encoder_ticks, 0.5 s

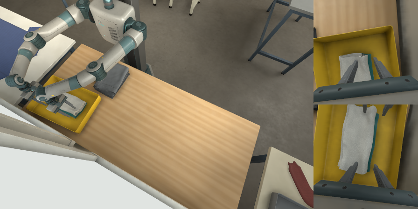R joints 87 22 -81 54 93 -89 -62, 780 -174 866, -3 19 -98, 100 7 -2, 62. L joints 95 -2 -103 40 96 -93 135, 769 40 869, -2 19 -98, 100 7 -1, 61. Torso joints 609. Base. Camera 837 772 1986, -35 -17 -92, -47 88 1
3032,2301,1124,2667,3108,1030,1346,62,3123,2022,873,2507,3137,992,3589,61,609,0,0,2048

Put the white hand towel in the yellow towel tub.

3082,2324,1152,2723,3125,966,1392,65,3183,2052,910,2582,3152,932,3629,64,609,0,0,2048
